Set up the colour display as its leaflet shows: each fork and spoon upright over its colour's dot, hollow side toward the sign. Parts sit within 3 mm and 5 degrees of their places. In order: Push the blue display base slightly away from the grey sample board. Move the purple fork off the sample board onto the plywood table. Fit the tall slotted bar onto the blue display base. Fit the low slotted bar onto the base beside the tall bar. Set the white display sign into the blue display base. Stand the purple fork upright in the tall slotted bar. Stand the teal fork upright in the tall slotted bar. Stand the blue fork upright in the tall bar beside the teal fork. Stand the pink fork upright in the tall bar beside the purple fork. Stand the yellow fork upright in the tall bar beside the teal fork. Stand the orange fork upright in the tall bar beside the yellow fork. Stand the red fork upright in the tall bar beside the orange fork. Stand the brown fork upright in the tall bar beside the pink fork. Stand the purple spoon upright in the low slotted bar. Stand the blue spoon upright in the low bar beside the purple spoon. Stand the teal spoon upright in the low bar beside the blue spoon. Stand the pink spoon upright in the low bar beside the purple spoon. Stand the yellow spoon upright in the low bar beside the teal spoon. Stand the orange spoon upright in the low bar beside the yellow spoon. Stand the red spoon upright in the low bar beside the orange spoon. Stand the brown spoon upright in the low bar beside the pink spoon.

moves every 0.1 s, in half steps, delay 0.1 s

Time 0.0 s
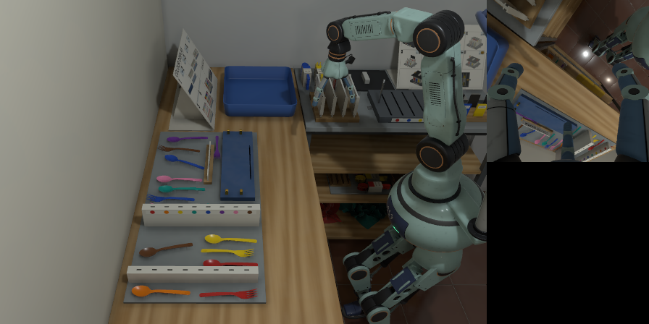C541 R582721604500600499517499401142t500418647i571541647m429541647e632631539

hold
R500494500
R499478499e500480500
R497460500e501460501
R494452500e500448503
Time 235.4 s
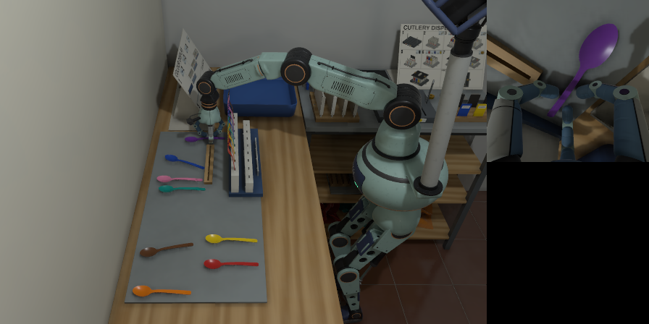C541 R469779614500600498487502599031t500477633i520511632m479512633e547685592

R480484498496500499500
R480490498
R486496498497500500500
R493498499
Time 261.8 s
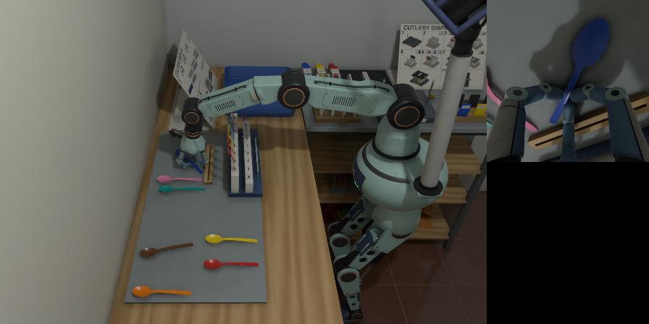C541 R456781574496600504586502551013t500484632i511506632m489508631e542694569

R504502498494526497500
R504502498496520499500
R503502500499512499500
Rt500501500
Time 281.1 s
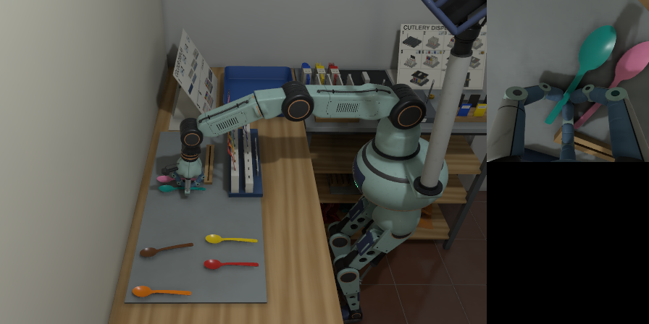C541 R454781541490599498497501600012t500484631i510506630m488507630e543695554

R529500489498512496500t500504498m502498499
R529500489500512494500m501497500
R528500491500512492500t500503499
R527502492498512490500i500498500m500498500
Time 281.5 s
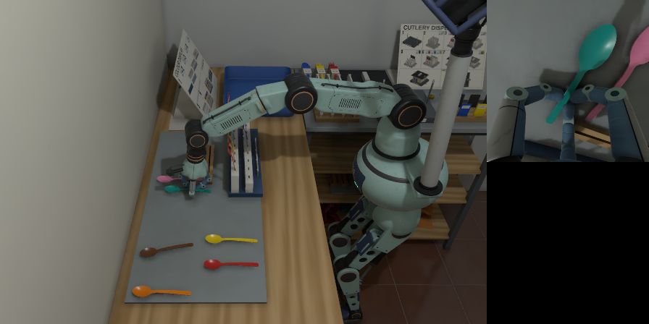C541 R459781539492600498504502600011t500485632i510506631m489507630e544687553

R520502494500510492500t500502500i501499501m499498500
R511500497500504494500i502499501m498499500
Rt500501500i501500501
Ri500499500m500499500
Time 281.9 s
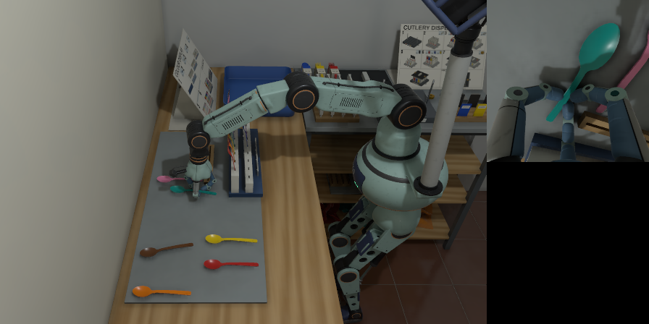C541 R464781537498600498512502599012t500484632i510507631m488507631e545686552

Rt500499500i500500499m500500499
Rt500497500i502501500m498501500
Rt500495500i505502500m496503500
Rt500493500i508504501m494503501
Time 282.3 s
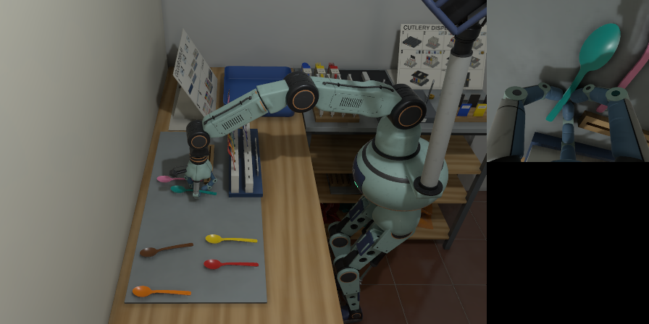C541 R464781537498600498512502599015t500482632i511507631m487508631e545686552

Rt500493500
Ri505502501
Rt500499500i502501501m497501501
R499496499t500502501
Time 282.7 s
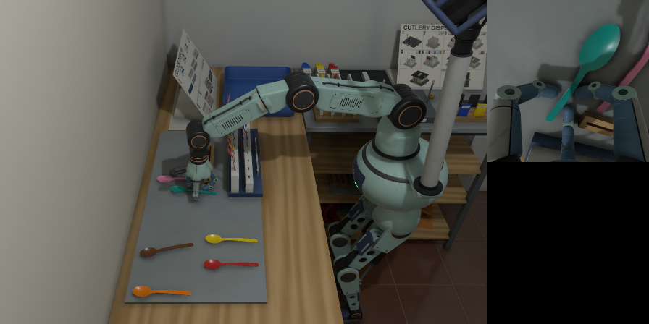C541 R464781537498600498512502599028t500475632i518511632m483511632e545686552

R497488500m497501502
R493482502499500499500t500502500m499500501
R489478503
R485480502496502499500
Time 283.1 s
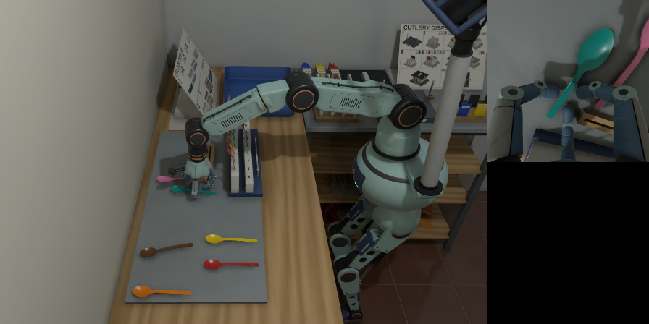C541 R463778537498600498512503599029t500478633i519511632m480511633e545686552

R483484501
R485490502497500497500
R487494502
hold
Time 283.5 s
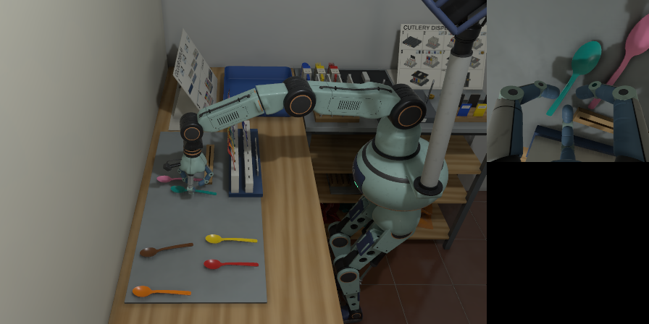C541 R460775538500600495512505599029t500478633i519511632m480511633e543691553

R499500499499500501500
hold
R500500500
hold
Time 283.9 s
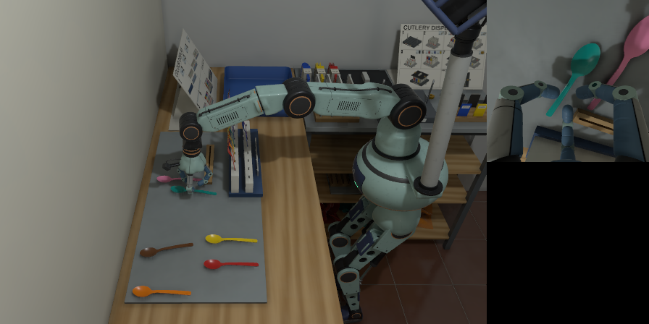C541 R459775538499600495512505599029t500478633i519511632m480511633e543692554

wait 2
R499510501
R500520503
R500524503
R500518500
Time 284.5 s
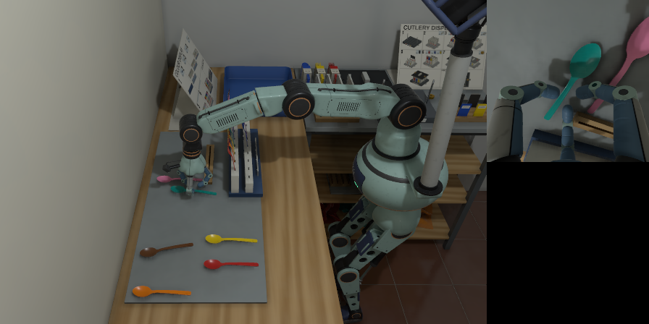C541 R459778538499600495512505599029t500478633i519511632m480511633e543694554

R500514500
R500510500t500505500i496498500m505497499
R500508500
R500506500i496498500m505498500
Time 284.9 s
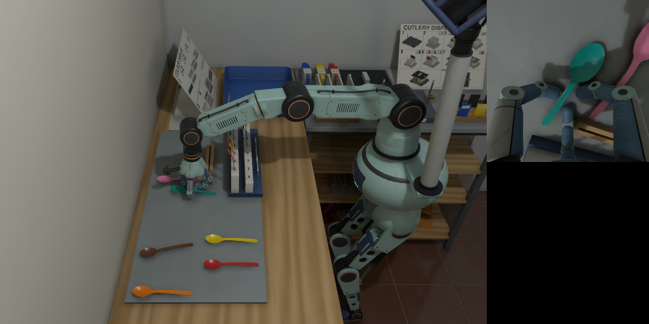C541 R459781538499600495512505599024t500480633i517510633m482510633e543696554

Rt500504500i496497500m504498500
Ri496498500m504498500
Rt500504500i496498500m504498500
Rt500499500i496498500m504498500
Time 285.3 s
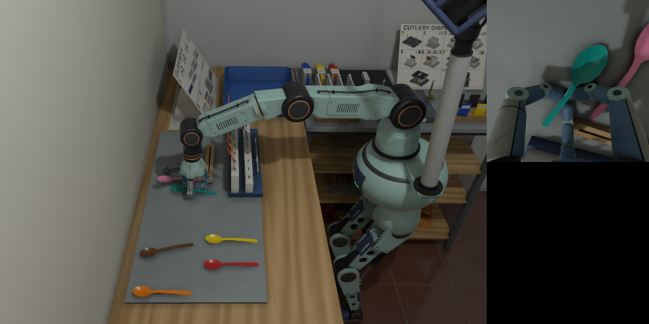C541 R459781538499600495512505599015t500484633i513508632m487508632e543696554

Ri496497500m504498500
Rt500501499i499499499m501499499
Rt500505498i498498498m502498498
Rt500508496i497497496m503497496
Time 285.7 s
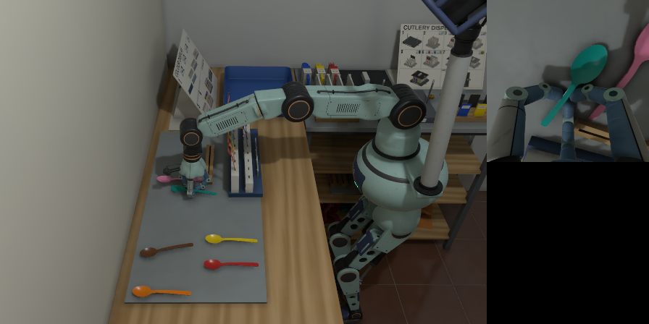C541 R459781538499600495512505599011t500484633i510506632m490506632e543696554

Ri496497497
Ri496496497m504496497
R500496500i497496498m503496498
R500490500
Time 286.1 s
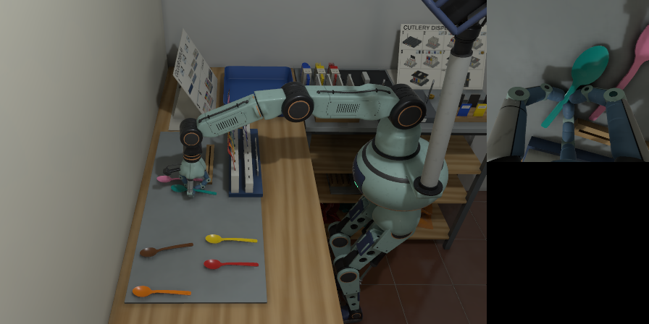C541 R459781538499600495512505599007t500486632i508506631m491506630e543696554

R500484500t500505497
R500480500
R500476500
R500476500i499496498m501496499
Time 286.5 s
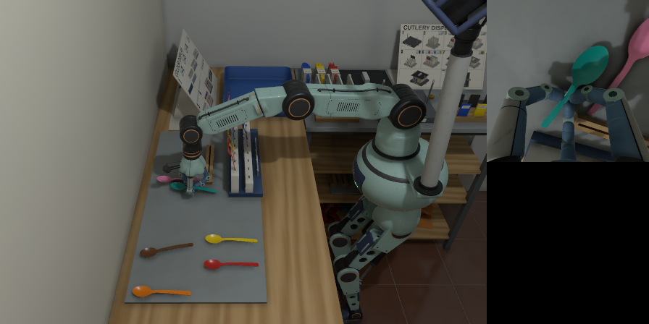C541 R459778538499600495512505599007t500486632i508506631m492506631e543694554

R500486500
hold
hold
R499482499
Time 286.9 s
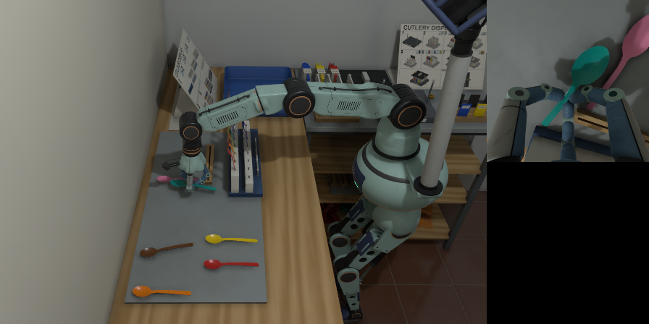C541 R459775538499600495512505599008t500486632i508506631m491506631e543692554

R497460497500496503500
R497436492498490511500
R495420485495484520500
R498406479497476530500
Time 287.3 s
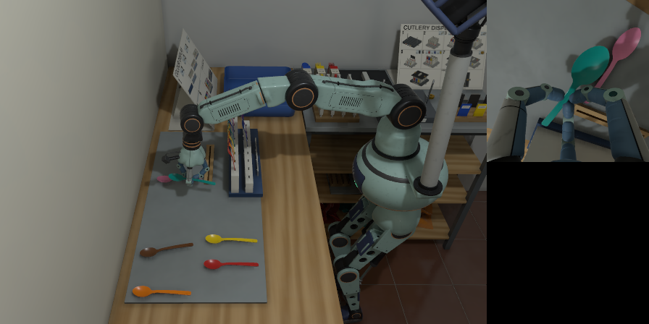C541 R458767537496600494509506599008t500486632i508506631m491506631e545685554

R505408477498472537500
R511408477499470545500
R516412480500468550500t500506496i500495499m501495498
R523414481505468554500
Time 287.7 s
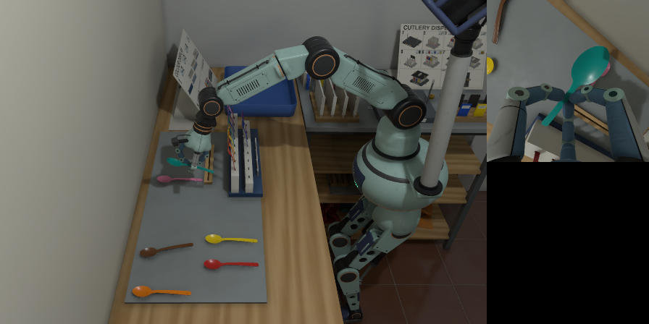C541 R458745532466593488484507598008t500486632i508506631m491506631e556658554

R528416482508468556500
R532418483510470559500
R536422485516470562500
R541424489521472563500
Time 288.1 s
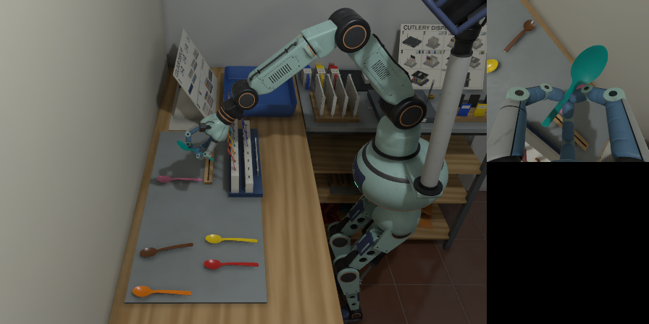C541 R464726528433572482462487592008t500486632i509505631m491506631e575636556

R545424493522474564500
R552426497522478564500
R559428498522478564500
R569432499521480563500
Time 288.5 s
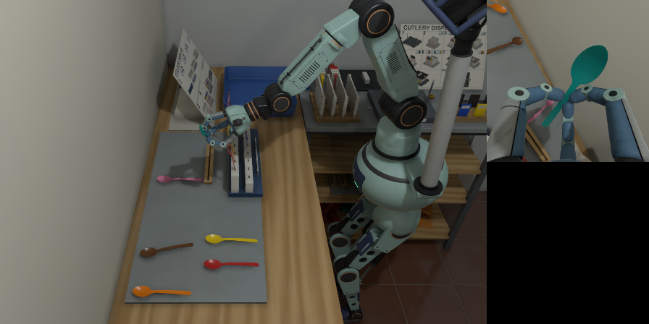C541 R474709526410538477460453579008t500486632i509505631m491506631e589626558

R579436500515480560500
R585450503506480552500
R581468510496482543500
R569492523487486529500
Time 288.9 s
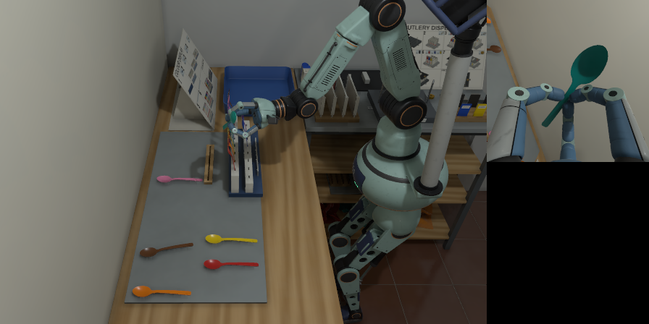C541 R491695526406502466474432568008t500486632i509505631m491506631e597622560

R551514536481492515500
R533536553475498501500
R519554567471504490500
R510562575471508484500
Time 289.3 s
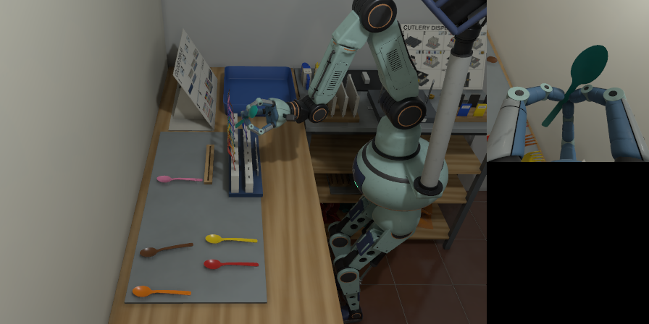C541 R501697534408489463477438575008t500486632i509505631m491506631e592624563

R502564573471510481500
R501568575470514480500
R501574581468516478500
R503578582468518476500
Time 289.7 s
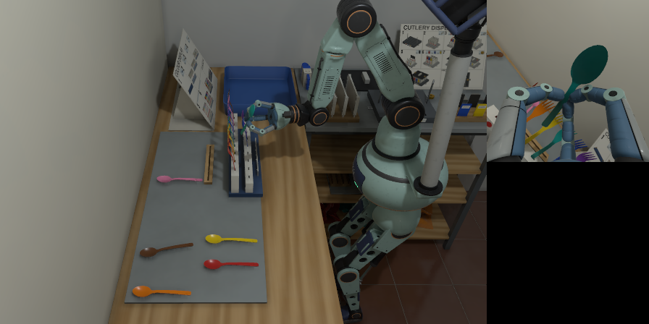C541 R503713552404495473477463590008t500486632i509505631m491506631e582630568

R506580582468518476500
R508574570471518478500
R509568558475516482500
R507562542481514485500
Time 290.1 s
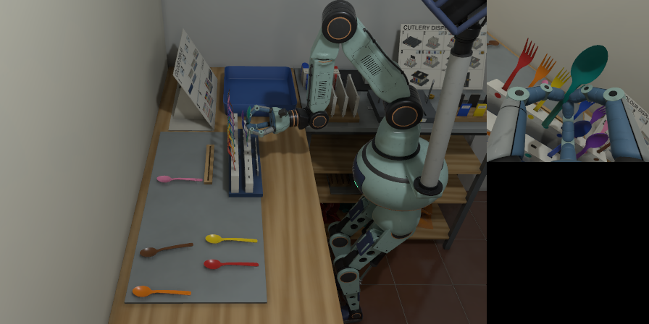C541 R505730569401506486485488598008t500486632i509505631m491506631e572638575

R501556528487510488500
R492546514491506492500
R487532505
R492518500
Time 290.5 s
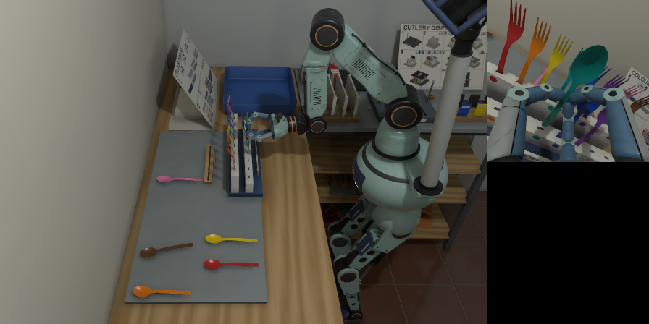C541 R504741574401512491490498600008t500486632i509505631m491506631e565646579

hold
hold
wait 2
R501502499
R504506498
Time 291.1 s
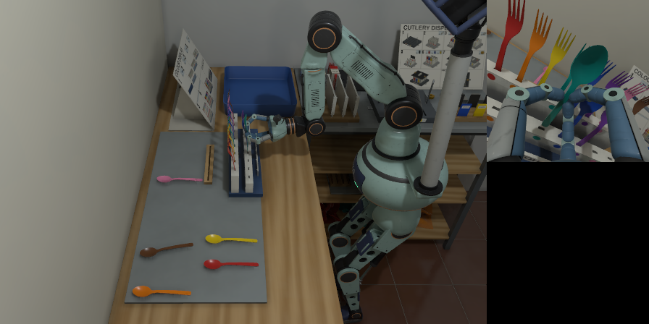C541 R504743575401512491491498600008t500486632i509505631m491506631e563648579

R504506498
R501506499
R500506500
hold
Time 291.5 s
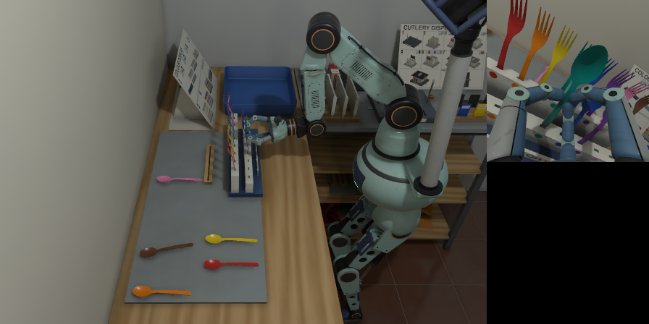C541 R504744574401512491491498600008t500486632i509505631m491506631e562649579

R500504500
R500506500
R500506500
R500504500
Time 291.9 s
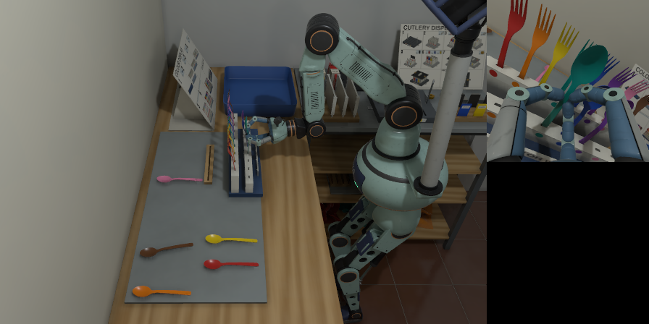C541 R504745574401512491491498600008t500486632i509505631m491506631e561650579

R500504500
R499508501499500499500
R499512501
R499512501
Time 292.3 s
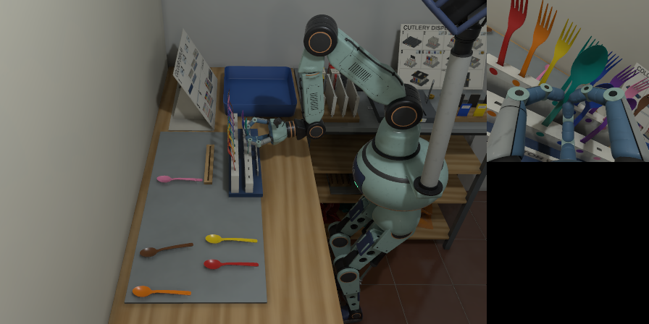C541 R504746574401513491491499600008t500486632i509505631m491506631e560652580

R499512499500502500500
R499510499
R500510500499504499500t500507495m500495499
R500512500
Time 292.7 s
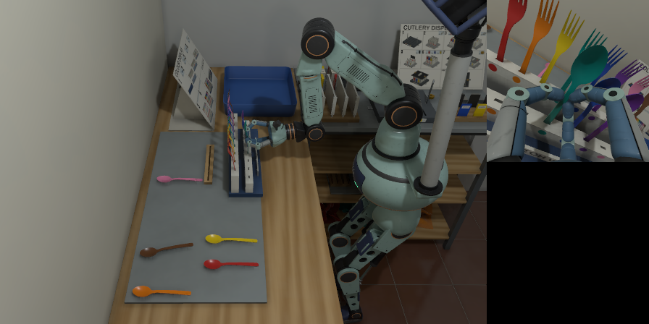C541 R504749574401513492491499600008t500486632i509505631m491506631e559654579

R500512500500504500500
R499512501500504500500
R499512501
R500510500499502499500
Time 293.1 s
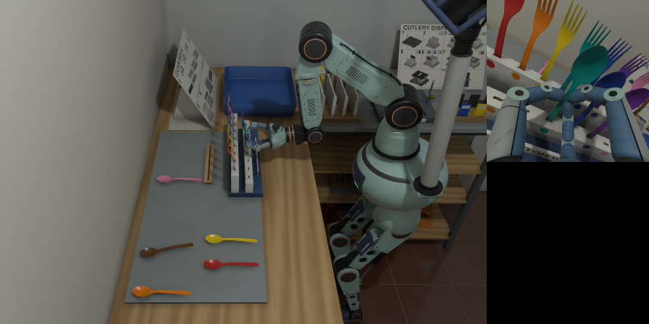C541 R504751575401513495494499600008t500486632i509505631m491506632e557657578

R500506500
R500504500
R500504500
R500504500
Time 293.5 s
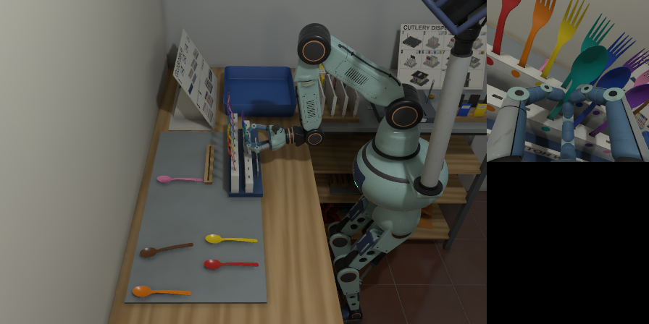C541 R504753575401514495495500600008t500486632i509505631m491506632e556658578

hold
R500502500
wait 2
Rt500505497i499497499m501496499
Rt500502499i500499500m500499500
Rt500499500i501500500m499501500
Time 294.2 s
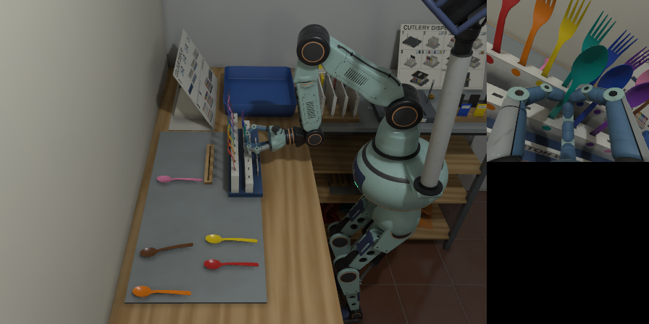C541 R504753575401514495495500600008t500486632i509506631m491506632e555659578

Rt500497500i503501500m497502500
Ri503501500
Rm497501500
Rt500499500
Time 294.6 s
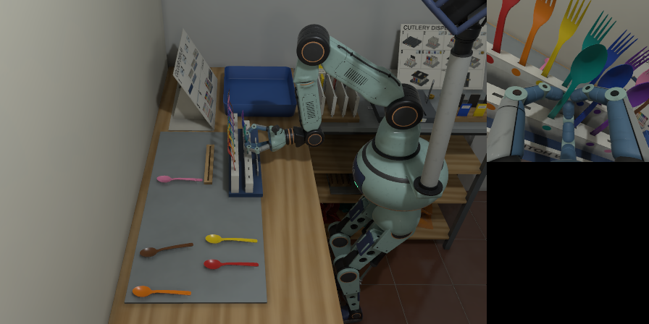C541 R504754575401514495495500600013t500483633i511507632m489508632e555659578

Rt500501500i502501500m498501500
hold
Rt500501500i502501501m498501501
hold
Rm499500501
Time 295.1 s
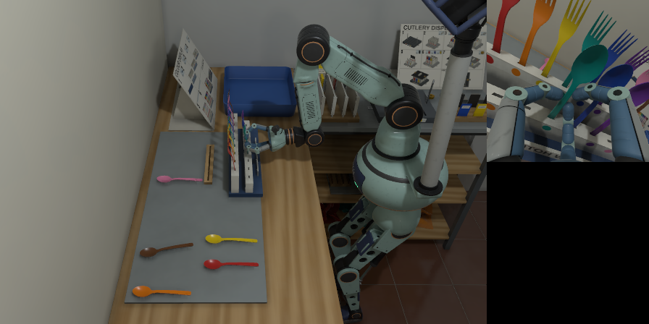C541 R504754575401514495495500600017t500483633i514508632m486509632e555659578

hold
hold
R511496500
R524492501501500501500
R530480503502500504500
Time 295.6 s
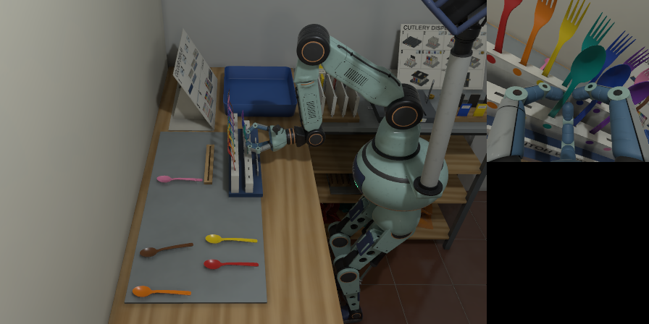C541 R505753575401514495495500600017t500483633i514508633m485509633e556658578

R526466508502498510500
R516446518502496515500
R505432527503496520500t500495500i505503500m496502500
R498422531505494521500
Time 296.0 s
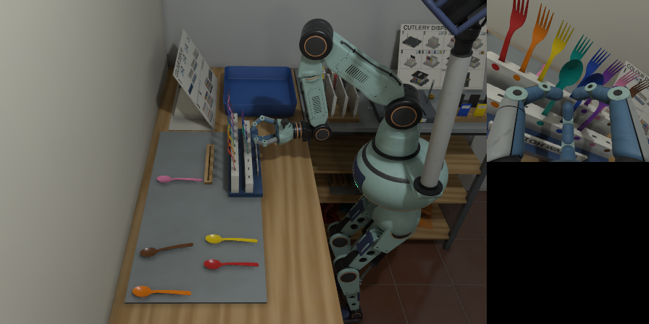C541 R510746576400507494494498600017t500483633i514508633m485509633e558655581

R495420531506494522500m496502500
R497422530508492521500
R497420530511492518500
R494414530516490518500
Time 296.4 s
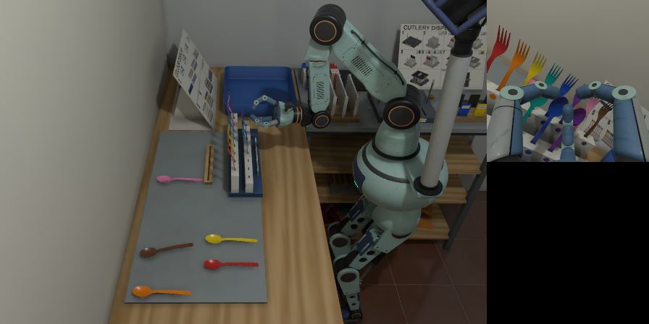C541 R509728583401492489490492599027t500478633i519511633m481511633e567646588

R490412526522486515500
R479428513526486505500
R465448503528488493500
R444472489528492482500
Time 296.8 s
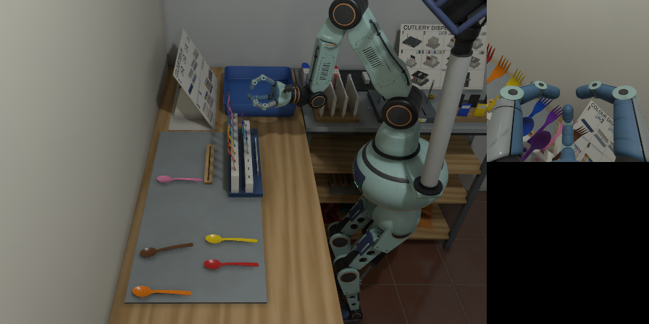C541 R506709588403488477481474595028t500478633i519511633m481511633e581634590

R430486481530496474500
R421500476528502464500
R418508473524508460500
R420512469520512458500
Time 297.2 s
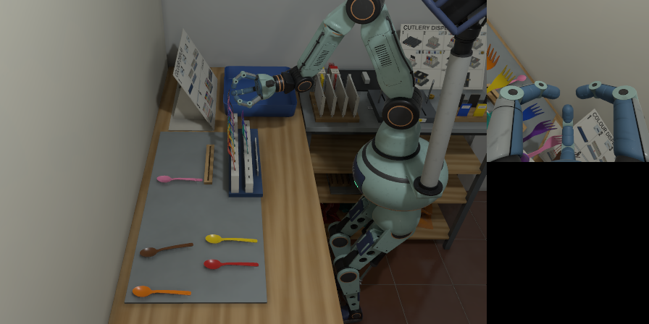C541 R490708584404513476472460587028t500478633i519511633m481511633e591626582

R422514466517514458500
R427522464516518457500
R428532463513520454500
R426548459511522453500
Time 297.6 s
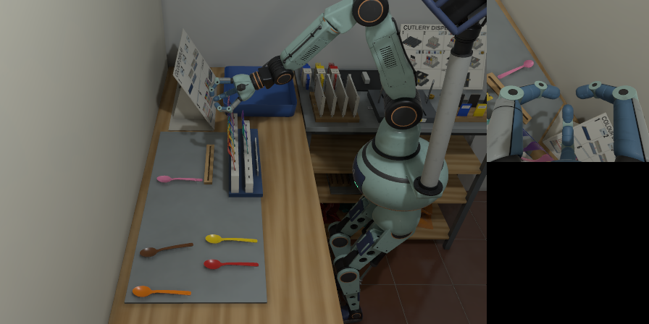C541 R476711578409540487469458585028t500478633i519511633m481511633e592624574

R426564459510524452500
R432580456508524450500
R438590455505526450500
R448590459501528455500
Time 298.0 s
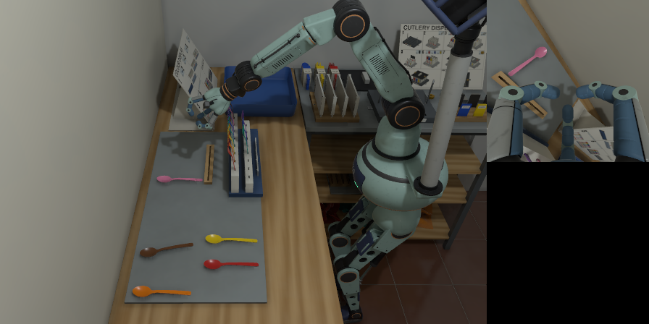C541 R461725570429570505469463588028t500478633i519511633m481511633e577633567

R459592462497530456500
R469590466490530458500
R476592467483532462500
R483590465476532467500
